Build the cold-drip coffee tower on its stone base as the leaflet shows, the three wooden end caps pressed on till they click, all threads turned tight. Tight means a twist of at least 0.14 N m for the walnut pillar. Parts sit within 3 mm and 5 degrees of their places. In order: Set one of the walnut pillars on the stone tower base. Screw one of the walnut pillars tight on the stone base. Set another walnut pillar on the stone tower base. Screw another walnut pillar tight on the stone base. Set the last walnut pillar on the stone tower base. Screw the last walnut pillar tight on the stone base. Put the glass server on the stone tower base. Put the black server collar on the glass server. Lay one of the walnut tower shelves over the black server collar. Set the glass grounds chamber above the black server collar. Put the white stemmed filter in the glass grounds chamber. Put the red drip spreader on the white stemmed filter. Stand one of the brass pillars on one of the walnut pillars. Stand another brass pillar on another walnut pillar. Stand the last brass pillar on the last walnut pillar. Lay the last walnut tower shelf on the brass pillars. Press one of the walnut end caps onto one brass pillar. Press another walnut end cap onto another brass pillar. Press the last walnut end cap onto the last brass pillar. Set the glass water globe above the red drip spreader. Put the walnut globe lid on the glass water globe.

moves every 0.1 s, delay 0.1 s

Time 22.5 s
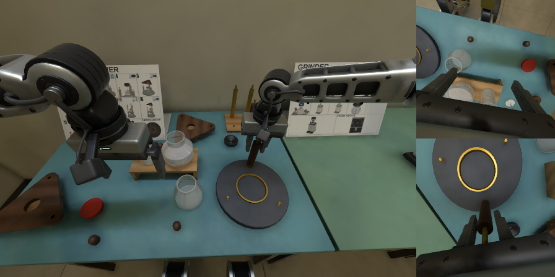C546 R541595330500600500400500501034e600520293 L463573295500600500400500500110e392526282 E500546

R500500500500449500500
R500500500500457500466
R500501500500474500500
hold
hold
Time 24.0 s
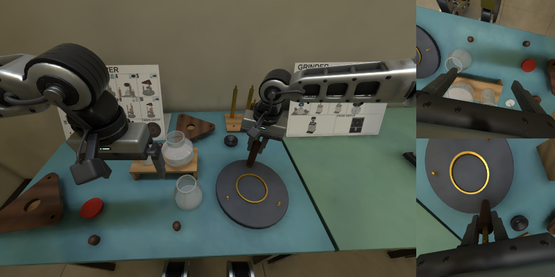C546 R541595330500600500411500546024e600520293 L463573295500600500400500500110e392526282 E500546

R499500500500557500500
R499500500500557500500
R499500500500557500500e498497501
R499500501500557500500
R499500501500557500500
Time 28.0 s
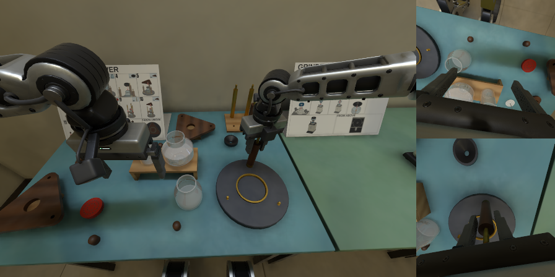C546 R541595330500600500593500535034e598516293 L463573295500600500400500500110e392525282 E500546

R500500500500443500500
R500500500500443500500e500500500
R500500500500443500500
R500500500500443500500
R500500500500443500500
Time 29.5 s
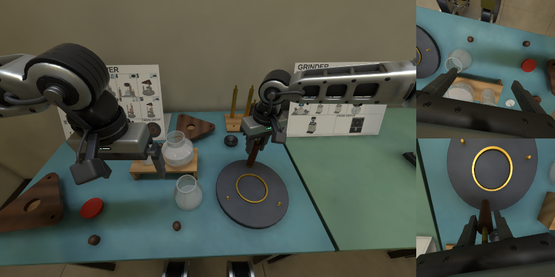C546 R541595330500600500408500460034e600521293 L463573295500600500400500500110e392525282 E500546

R500500500500465500466
R500500500500483500500
hold
hold
R500500500500510500500
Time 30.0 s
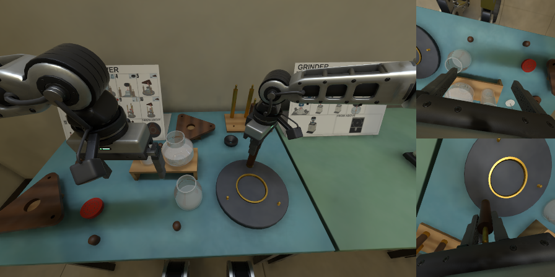C546 R541595330500600500432500426024e600521293 L463573295500600500400500500110e392526282 E500546

R500500500500527500500
R500500500500542500500
R500500500500551500500e499495500
R500500500500555500500
R500500500500557500500
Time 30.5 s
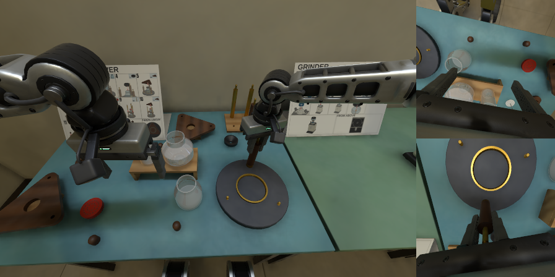C546 R541595330500600500401500484024e600520293 L463573295500600500400500500110e392525282 E500546

R500500500500557500500
R499500500500557500500
R499500500500557500500e498497501
R499500500500557500500
R499500500500557500500
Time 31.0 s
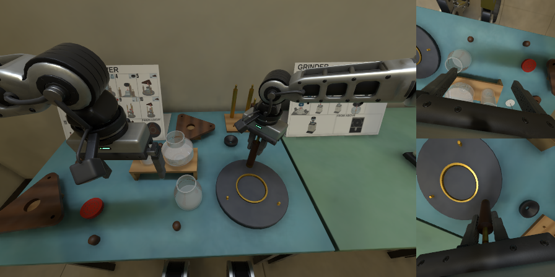C546 R541595330500600500438500578024e599519293 L463573295500600500400500500110e392526282 E500546

R499500500500557500500e499496500
R499500500500558500500
R498500501500558500500
R498500501500557500500
R499500501500557500500e497495501
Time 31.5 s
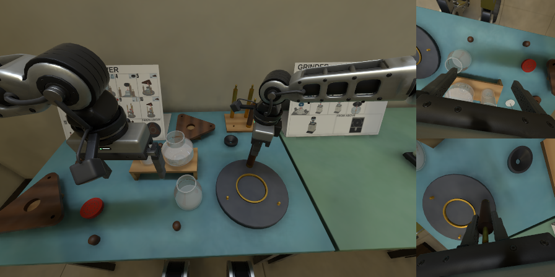C546 R541595330500600500539500592024e599518293 L463573295500600500400500500110e392526282 E500546

R499500501500557500500
R499500501500557500500
R499500502500557500500
R499500502500557500500
R499500502500557500500e497494501
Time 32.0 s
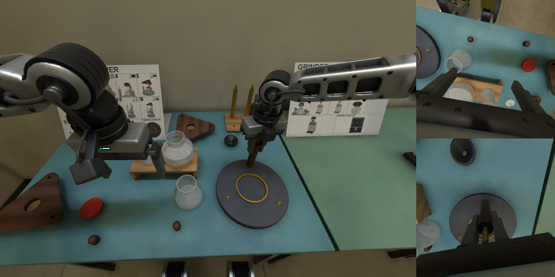C546 R541595329500600500599500511024e599516293 L463573295500600500400500500110e392525282 E500546

R499500502500557500500
R500500502500557500500
R500500502500558500500
R500500502500558500500
R500500501500557500500e496494501
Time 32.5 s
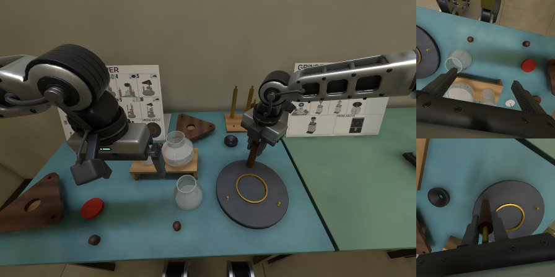C546 R541595330500600500557500418024e598515294 L463574295500600500400500500110e392526282 E500546

R500500501500554500500
R500500501500548500500
R500500501500535500500
R500500501500517500500
hold
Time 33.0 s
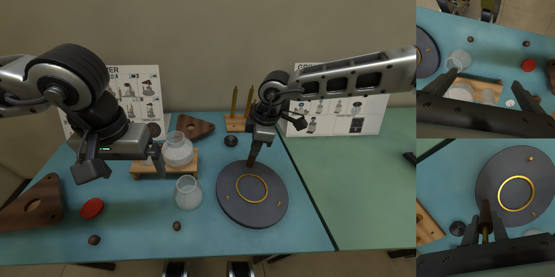C546 R541595330500600500479500402024e597513294 L463574295500600500400500500110e392526282 E500546

hold
R500500500500499500510
hold
hold
R501500500
R501500500500498500500
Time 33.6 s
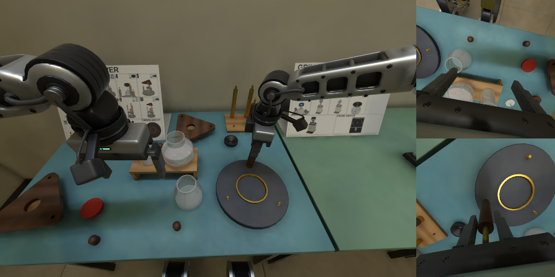C546 R541595330500600500478500402034e597513294 L463574295500600500400500500110e392526282 E500546

R500500500500484500500
R500500500500468500500
R500500500500457500500
R500500500500451500500e500501500
R500500500500448500500
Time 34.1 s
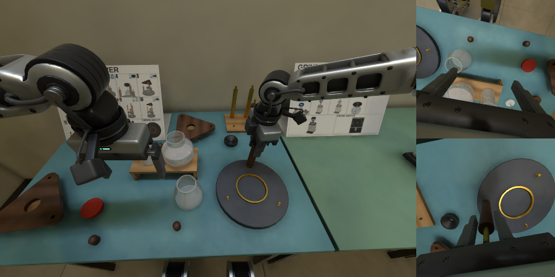C546 R541595330500600500519500402034e597514293 L463574295500600500400500500110e392526282 E500546

R500500500500447500500
R500500500500448500500
R500500500500448500500
R500500500500447500500
R500500500500447500500e500500500
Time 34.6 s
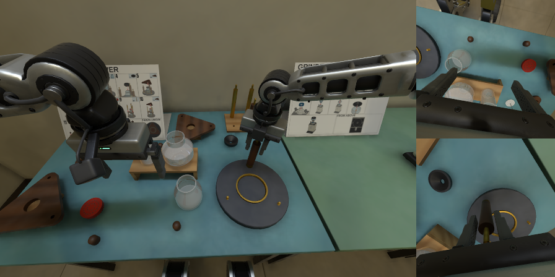C546 R541595330500600500592500461034e598516293 L463573295500600500400500500110e392525282 E500546

R500500500500448500500
R500500500500449500500
R500501500500453500500
R500501500500461500466
R500500500500477500500
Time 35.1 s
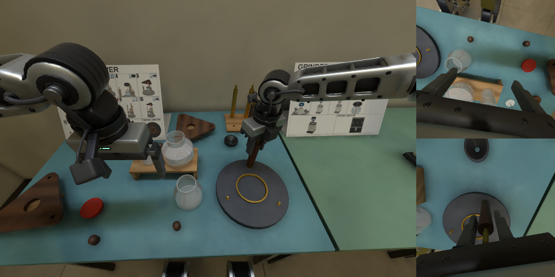C546 R541595330500600500586500552034e598517293 L463573295500600500400500500110e392525282 E500546

R500499500500491500500
hold
R500499500500503500500
R500499500500517500500
R500499500500532500500e499495500
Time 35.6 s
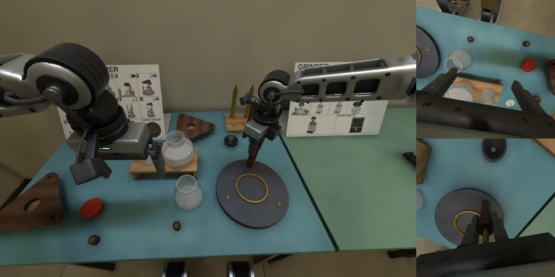C546 R541595330500600500574500568024e599518293 L463573295500600500400500500110e392525282 E500546

R500499500500544500500
R500499500500550500500
R500499500500552500500
R500499500500552500500e498495500
R499499500500552500500
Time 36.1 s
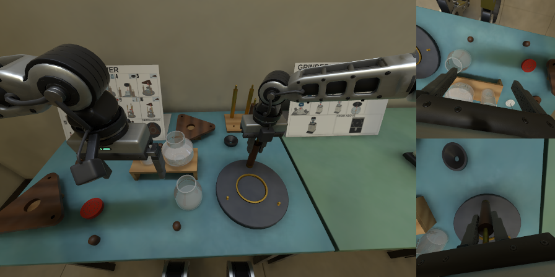C546 R541596330500600500600500495024e598517293 L463574295500600500400500500110e392526282 E500546

R499499500500552500500
R499499500500552500500
R499499500500553500500
R499499500500553500500e496493501
R499499500500552500500
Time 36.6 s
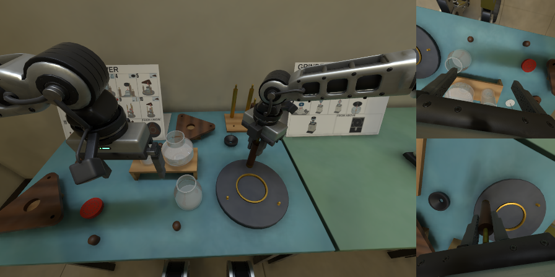C546 R541595330500600500552500415024e598514293 L463573295500600500400500500110e392525282 E500546

R499499501500548499500
R500500501500540499500
R500500501500525500500
hold
hold
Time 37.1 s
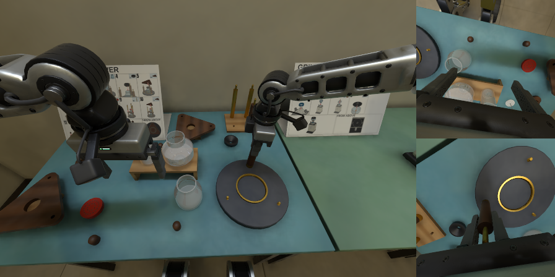C546 R541595330500600500480500402024e596512294 L463573295500600500400500500110e392526282 E500546

hold
R501500500500501500514
hold
hold
R500500500
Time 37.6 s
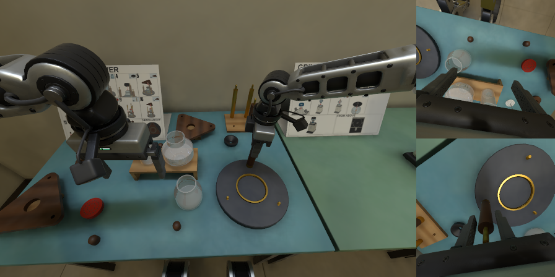C546 R541595330500600500478500402038e597512294 L463573295500600500400500500110e392526282 E500546

R500492500
R500478500
R500465500
R500458500
R503459506500491498500
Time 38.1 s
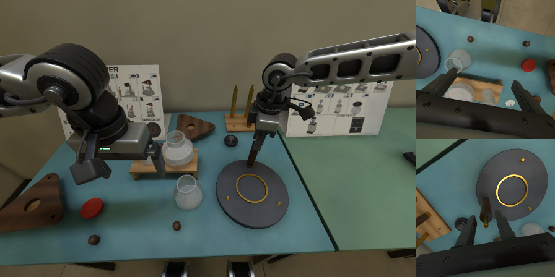C546 R541584330500600500478500402038e598509292 L463573295500600500400500500110e392526282 E500546

R509463517499476495500
R516467531500463492512
R522468544501456490500
R522472554503453490500
R518483560505452491500e480500511
